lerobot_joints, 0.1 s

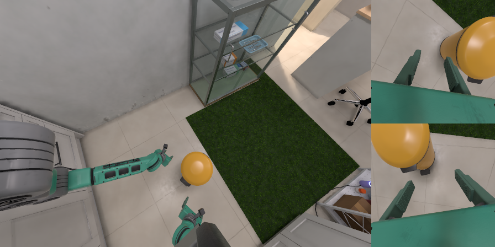R joints -48 -49 0 112 149 54 29, 157 -140 494, 37 9 -93, 24 -97 0, 98. L joints -20 -42 2 101 149 51 31, 207 213 454, 37 9 -93, 23 -97 0, 55. Torso joints 178. Base. Camera 234 44 1375, 22 29 -93, 79 -61 0
{"right_j1.pos": -47.6, "right_j2.pos": -48.9, "right_j3.pos": 0.1, "right_j4.pos": 112.4, "right_j5.pos": 148.7, "right_j6.pos": 54.0, "right_j7.pos": 29.3, "right_grip.pos": 95, "left_j1.pos": -20.3, "left_j2.pos": -42.5, "left_j3.pos": 2.1, "left_j4.pos": 101.3, "left_j5.pos": 149.0, "left_j6.pos": 50.6, "left_j7.pos": 31.4, "left_grip.pos": 53, "t1.pos": 178.5, "forward.pos": 0.0, "left.pos": 0.0, "turn_left.pos": 0.0}

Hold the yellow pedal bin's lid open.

{"done": true}
